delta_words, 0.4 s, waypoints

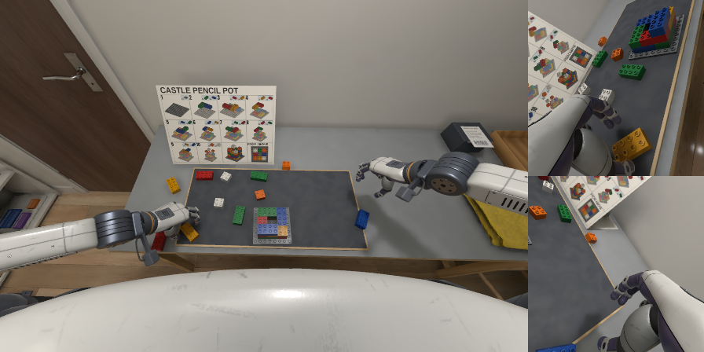R 329 555 313, 0 100 0, -51 0 86, 55, tips 14 12 125, 24 81 126, 6 82 125, -10 40 66, -22 39 59. L -248 637 204, 0 100 0, -69 0 -72, 54, tips 15 -12 125, 24 -81 126, 7 -82 125, -10 -40 66, -21 -39 59. Base. Head -1 58. Camera 697, 0 85 53, 100 0 0

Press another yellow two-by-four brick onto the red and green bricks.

R near 1 tipaway 0 open 1t500500500i500500500m499500500r500500499l500500500 L left 2 down 10 tipaway 0 close 11t500493500i500505500m500505500r500499499l500500500
